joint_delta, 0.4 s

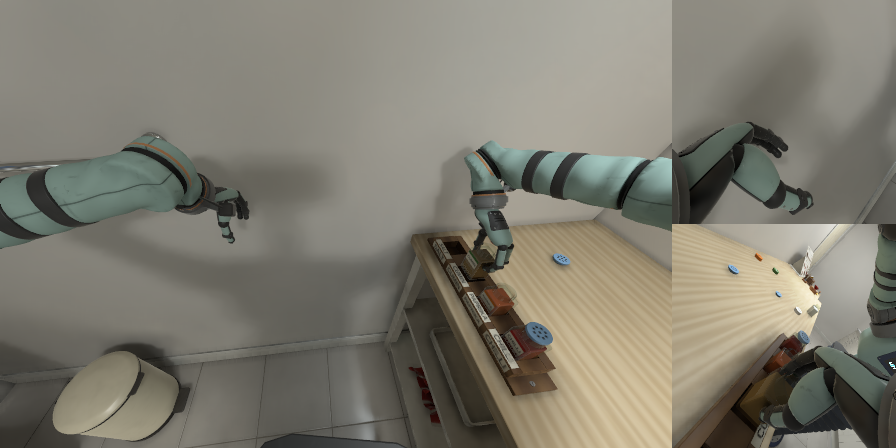R joints 101 57 -101 71 -109 137 -32, 495 -299 99, 0 0 -100, -99 -16 0, 38, tips 14 13 105, 19 63 105, 4 63 105. L joints 75 81 -51 126 95 -95 94, 485 236 178, 0 0 -100, -100 0 0, 57, tips 13 -5 105, 18 -74 106, 3 -74 105. Torso joints 226. Base. Camera 159 6 496, 73 5 -68, 6 -100 -1

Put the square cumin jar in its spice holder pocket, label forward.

R497493497498497494492485t502534489i499478494m500486496 L500500500500500500500499t500500500i500500500m500499500 B500500500
